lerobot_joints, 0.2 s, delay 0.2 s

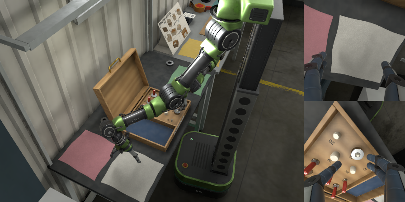R joints -74 0 93 -40 -104 -61, 264 126 88, 14 13 -98, -69 73 0, 60, tips 0 -40 146, 12 38 147, -12 37 147. L joints 41 33 50 -27 -113 -45, 442 594 105, 0 0 -100, -100 0 0, 126, tips 0 75 145, 12 -74 147, -12 -74 147. Torso joints 812. Base. Camera 84 1294 1357, 20 -66 -73, -96 -29 0
{"right_j1.pos": -74.3, "right_j2.pos": 0.0, "right_j3.pos": 92.8, "right_j4.pos": -40.1, "right_j5.pos": -104.0, "right_j6.pos": -61.1, "right_grip.pos": 48, "right_thumb_x.pos": 0.0, "right_thumb_y.pos": -39.9, "right_thumb_z.pos": 145.6, "right_index_x.pos": 11.5, "right_index_y.pos": 37.7, "right_index_z.pos": 147.2, "right_middle_x.pos": -11.5, "right_middle_y.pos": 37.5, "right_middle_z.pos": 147.2, "left_j1.pos": 40.7, "left_j2.pos": 32.6, "left_j3.pos": 50.5, "left_j4.pos": -27.1, "left_j5.pos": -113.0, "left_j6.pos": -44.7, "left_grip.pos": 100, "left_thumb_x.pos": 0.0, "left_thumb_y.pos": 75.2, "left_thumb_z.pos": 145.4, "left_index_x.pos": 11.5, "left_index_y.pos": -74.1, "left_index_z.pos": 146.5, "left_middle_x.pos": -11.5, "left_middle_y.pos": -74.1, "left_middle_z.pos": 146.5, "t1.pos": 812.3, "forward.pos": 0.0, "left.pos": 0.0, "turn_left.pos": 0.0}

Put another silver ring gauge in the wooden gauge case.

{"right_j1.pos": -65.3, "right_j2.pos": -7.1, "right_j3.pos": 101.7, "right_j4.pos": -40.6, "right_j5.pos": -97.3, "right_j6.pos": -82.5, "right_grip.pos": 57, "right_thumb_x.pos": 0.0, "right_thumb_y.pos": -44.9, "right_thumb_z.pos": 145.4, "right_index_x.pos": 11.5, "right_index_y.pos": 44.0, "right_index_z.pos": 146.7, "right_middle_x.pos": -11.5, "right_middle_y.pos": 44.3, "right_middle_z.pos": 146.9, "left_j1.pos": 40.8, "left_j2.pos": 32.6, "left_j3.pos": 50.5, "left_j4.pos": -27.1, "left_j5.pos": -113.0, "left_j6.pos": -44.7, "left_grip.pos": 100, "left_thumb_x.pos": 0.0, "left_thumb_y.pos": 75.2, "left_thumb_z.pos": 145.4, "left_index_x.pos": 11.5, "left_index_y.pos": -74.1, "left_index_z.pos": 146.5, "left_middle_x.pos": -11.5, "left_middle_y.pos": -74.1, "left_middle_z.pos": 146.5, "t1.pos": 812.3, "forward.pos": -0.1, "left.pos": 0.0, "turn_left.pos": 0.0}
